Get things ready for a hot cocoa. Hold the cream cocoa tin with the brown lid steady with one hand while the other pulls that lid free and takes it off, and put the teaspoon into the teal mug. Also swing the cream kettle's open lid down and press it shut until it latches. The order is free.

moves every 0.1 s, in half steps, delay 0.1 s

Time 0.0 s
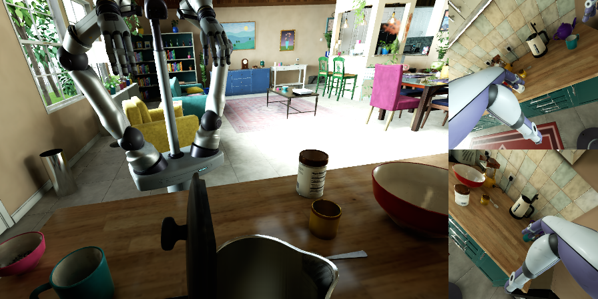C525 R431508415500600499542499409106t516488636i528615637m506616638r482616634 L490509459500600500457500590106t517512636i528385637m505384638r482384634

hold
Rt508504502i500504499m500501500
Rt541529501i502517492m500512499r500505499
Rt563562485i503527485m500527494r498516494
Rt554589463i504537472m500542482r497530486
Rt511595448i503526478m500539477r497529483
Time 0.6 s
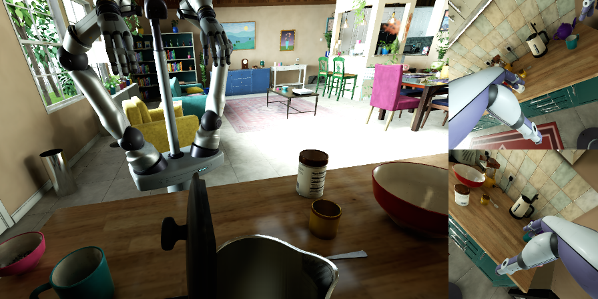C525 R431508415500600499542499409099t557515636i530631630m505629637r482622632 L490509459500600500457500590106t517512636i528385637m505384638r482384634

Rt485568458i502513487m500523484r497527479
Rt478535478i500503496m500512489
Ri500503496m500505494r499509491
Rt491504500
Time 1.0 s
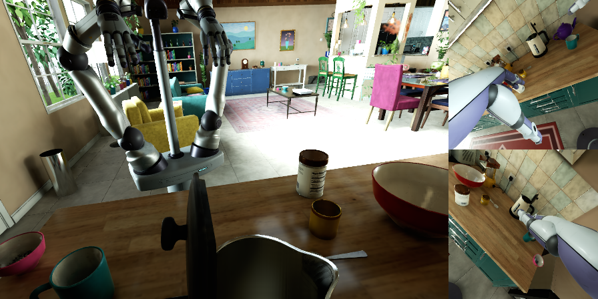C525 R431508415500600499542499409035t570610582i533656609m505667615r478657610 L490509459500600500457500590106t517512636i528385637m506384638r482384634

R503502493t495502500m500502498
R507508481498500499500m500501498
R513516464495500497500
R519522443493500497500
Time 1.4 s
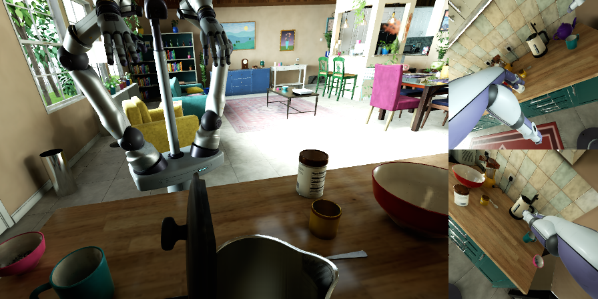C525 R432509413500600499542499409034t561614582i533659605m505671610r478660606 L490509459500600500457500590106t517512636i528385637m505384638r482384634

R528530425491500496500
R533536409489500495500
R534538403487500494500
R535540401487500494500
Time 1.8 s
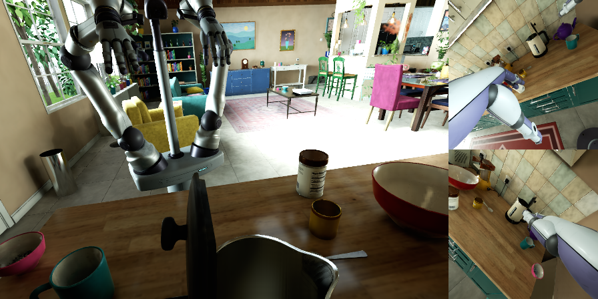C525 R438515397503600493542492410034t561614582i533659605m505671610r478660606 L490508459500600499457501590106t517512636i528385637m505384638r482384634

R534538403488502492500
R536540399488502492500
R535538401486500493500
R536538399486500493500
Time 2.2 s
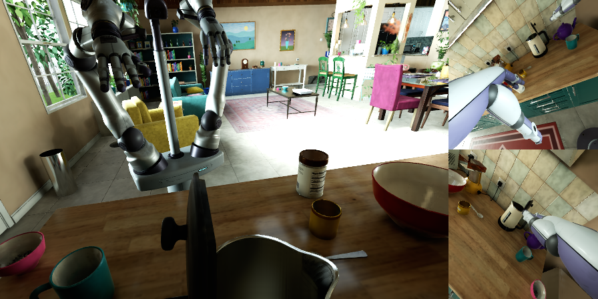C525 R445524375507599485541483410034t561614582i533659605m506671610r478660606 L490509459500600499457501590106t517512636i528385637m505384638r482384634

R536538399487500494500
R536540399487500494500
R536538399486500493500
R536538399486500493500
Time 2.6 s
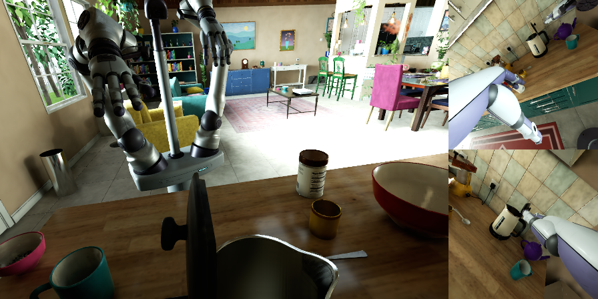C525 R453532353511597477541474413034t561614582i533659605m505671610r478660606 L490509459500600499457501590106t517512636i528385637m506384638r482384634

R537538400487502494500
R537538400487502494500
R536538399486500493500
R536538399486500493500
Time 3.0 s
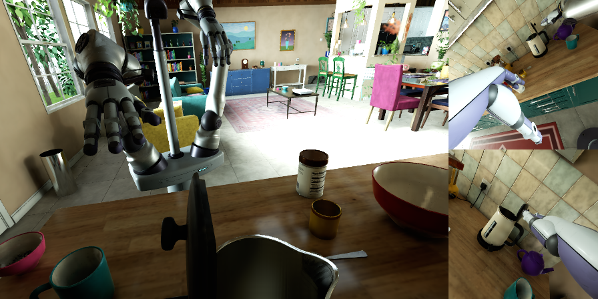C525 R461541330515594468539465415034t561614582i533659605m506671610r478660606 L490509459500600499457501590106t517512636i528385637m505384638r482384634

R534536407487500494500
R529530416489500495500
R523522435491500496500
R517516455
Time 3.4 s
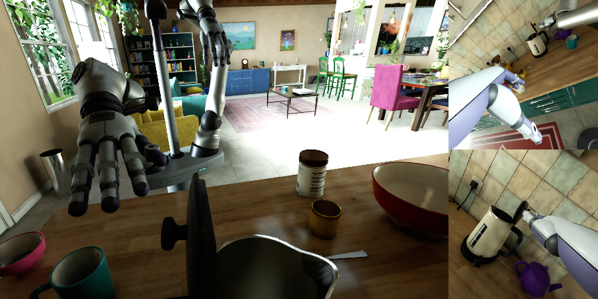C525 R468549310519590461538456418034t561614582i533659605m505671610r478660606 L490508459500600499457501590106t517512636i528385637m505384638r482384634

R510504476496500498500
hold
hold
hold
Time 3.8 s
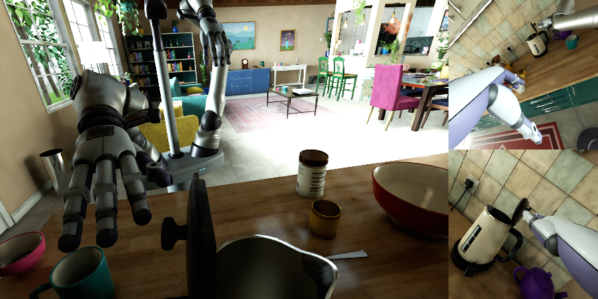C525 R470551304520589459538454420034t561614582i533659605m505671610r478660606 L490509459500600500457500590106t517512636i528385637m505384638r482384634

hold
R509502500
R517502502
R532504502501498498500
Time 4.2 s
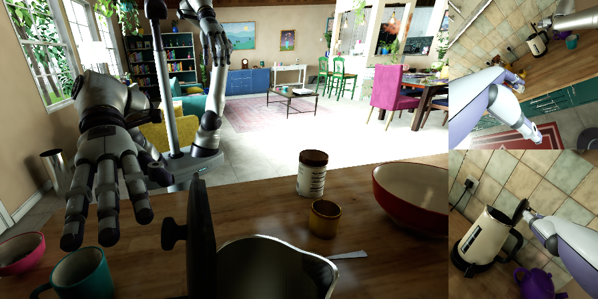C525 R471551304520589459538454420034t561614582i533659605m506671610r478660606 L490509459500600500457500590106t517512636i528385637m506384638r482384634

R542506505500498496500
R555510507500498496500
R558512508500496496500
R563520508497494501500
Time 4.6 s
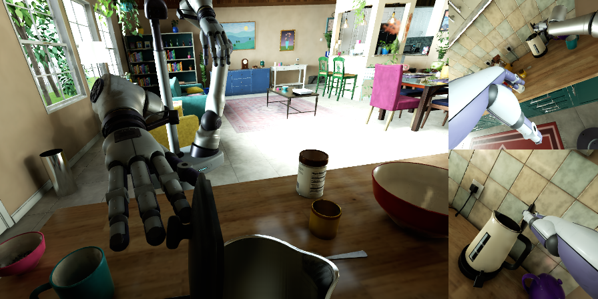C525 R481552305524588459538453420034t561614582i533659605m506671610r478660606 L490509459500600500457500590106t517512636i528385637m505384638r482384634

R556524507496494509500
R549532508493492514500
R539532506490492520500
R523526502491494518500
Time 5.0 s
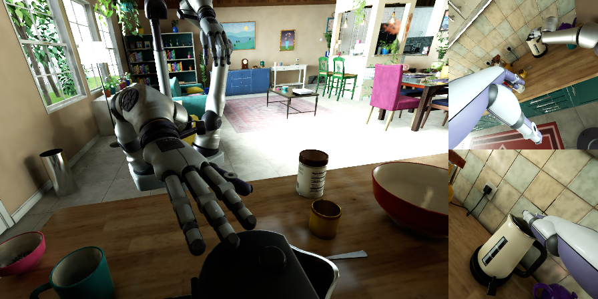C525 R493559307519588457546453424034t561614582i533659605m505671610r478660606 L490509459500600500457500590106t517512636i528385637m505384638r482384634

R517520502493496514500
R504508500497498507500
hold
R502502501
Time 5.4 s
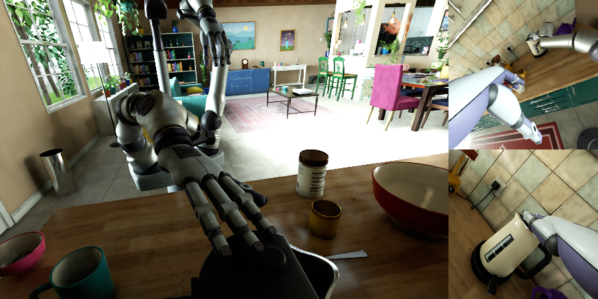C525 R495562307512588453551454427034t561614582i533659605m505671610r478660606 L490509459500600500457500590106t517512636i528385637m505384638r482384634

hold
Rm500499500
R501504503
R501510503m500500499
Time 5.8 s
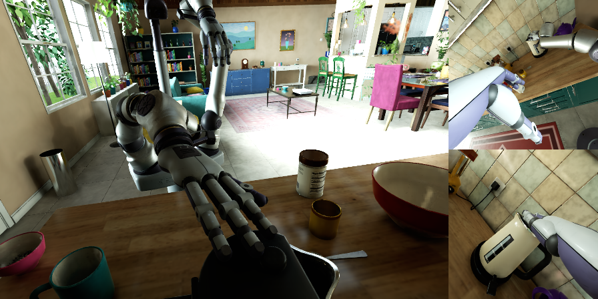C525 R495561307513587453551454427034t561614582i533659605m505671610r478660606 L490509459500600500457500590106t517512636i528385637m506384638r482384634

R499514502m500498502
R499518502m500500501
R499520502m500497504
R498520504m500496505
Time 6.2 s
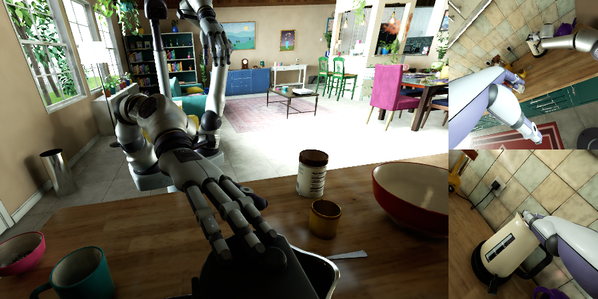C525 R495563307513587453551453428035t561614582i533659605m506674606r478660606 L490508459500600500457500590106t517512636i528385637m505384638r482384634

R498522504m500495507
R498524504m500495506
R498526504m500494508
R497528505m500492510
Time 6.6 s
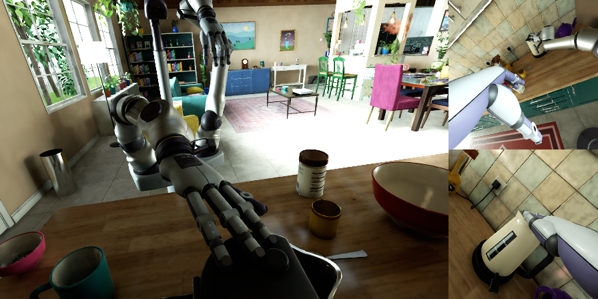C525 R496565306514587452550452428036t561614582i534659605m505675605r478660606 L490508459500600500457500590106t517512636i528385637m505384638r482384634

R497530505m500492510
R497532505i500499502
R497536505
R497538507m500490513
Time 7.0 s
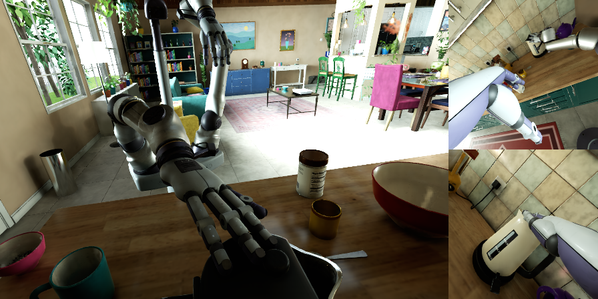C525 R496567306515586451550451429038t561614582i534661603m505676602r478660606 L490508459500600500457500590106t517512636i528385637m505384638r482384634

R496540509i499496505m500488514
R496540509m500487516
Rm500485518
Ri499494507m500484520
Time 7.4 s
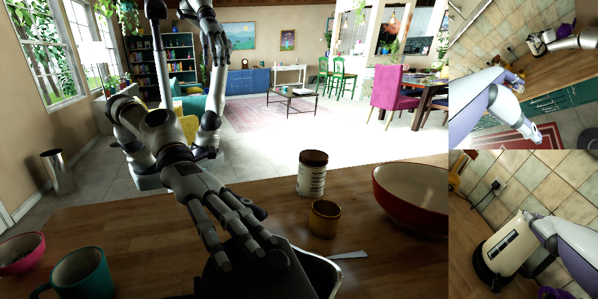C525 R496568306516585450549449430039t561614582i534662601m506677600r478661606 L490508459500600500457500590106t517512636i528385637m505384638r482384634

Ri499495506m500483521
R493536510i499494507m500482521
R493530514m500481522
R493520519m500480523
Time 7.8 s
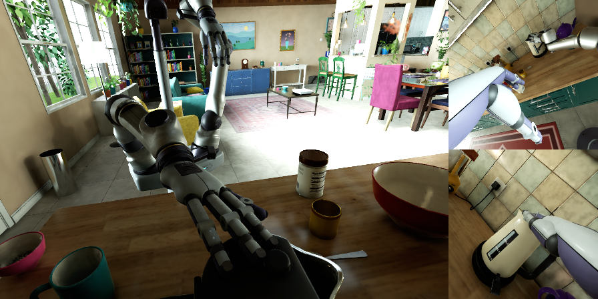C525 R496567306516585449550449430038t561614582i534661602m506676602r478660606 L490508459500600500457500590106t517512636i528385637m505384638r482384634

R491502527i499495507m500479523
R493484532509498509500i499494507m500478523
R504470538506494505500m500485514
R520466541505490503500i500501498m500487511
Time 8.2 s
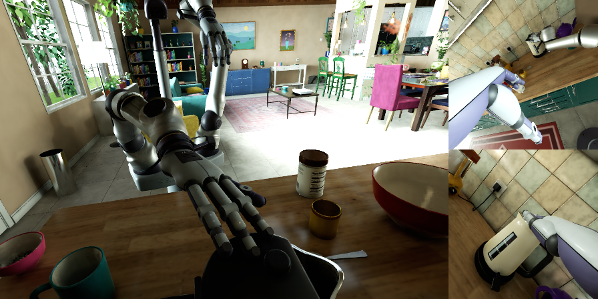C525 R496563310515586452551452429027t561614582i533655610m506660621r478660606 L490509459500600500457500590106t517512636i528385637m505384638r482384634

R545480544509486500500i501504495m500494505
R565502545510482498500i501504495m500508493
R579532547510476498500m500514488
R581552544508476497500i500501499m500513488
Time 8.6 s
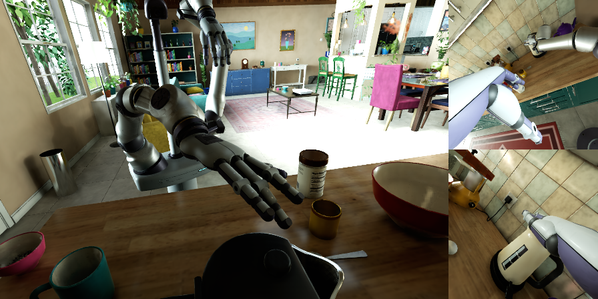C525 R508561319521589459559455433027t561614582i533658606m505657624r478660606 L490509459500600500457500590106t517512636i528385637m506384638r482384634

R578568540509478495500m500509491
R573580538509480495500m500506493
R566590534508480497500m500503496
R557592530508482497500m500502497
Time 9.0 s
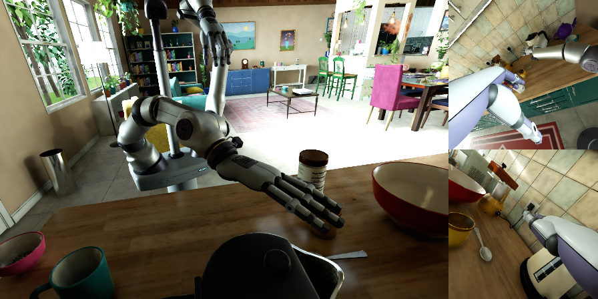C525 R525577329529590469569457441033t561614582i533659605m506669612r478660606 L490509459500600500457500590106t517512636i528385637m505384638r482384634

R549586526506486496500m500500499
R540576522505488498500
R526554515
R517536511503496499500
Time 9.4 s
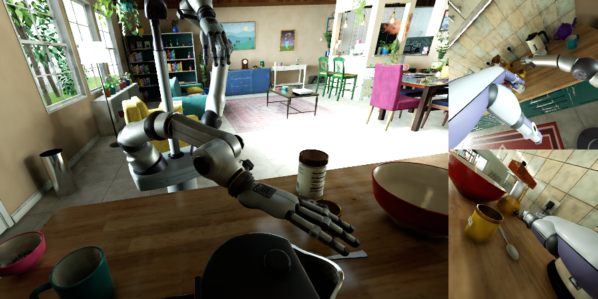C525 R535595334533591476574459447033t561614582i533659605m505670611r478660606 L490509459500600500457500590106t517512636i528385637m505384638r482384634

R506514505
R502506501
hold
hold
